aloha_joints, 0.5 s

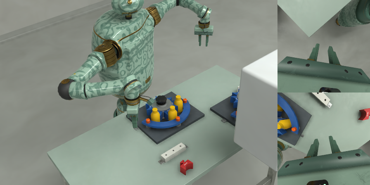R joints 105 93 -91 119 133 -118 41, 341 -454 189, 0 0 -100, 42 -91 0, 35. L joints 119 91 -113 127 124 -108 -5, 335 404 150, 0 -1 -100, -97 -24 0, 30. Torso joints 350. Base. Camera 1029 -1441 1244, -44 67 -59, 86 50 -8
[2.069, 1.582, -1.975, 2.215, 2.168, -1.881, -0.096, 0.28, 1.826, 1.628, -1.595, 2.084, 2.323, -2.064, 0.719, 0.32, 0.350, 0.000, 0.000, 0.000]

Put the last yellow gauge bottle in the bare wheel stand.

[2.069, 1.582, -1.975, 2.215, 2.168, -1.881, -0.094, 0.28, 1.822, 1.631, -1.593, 2.069, 2.314, -2.068, 0.704, 0.32, 0.350, 0.000, 0.000, 0.000]
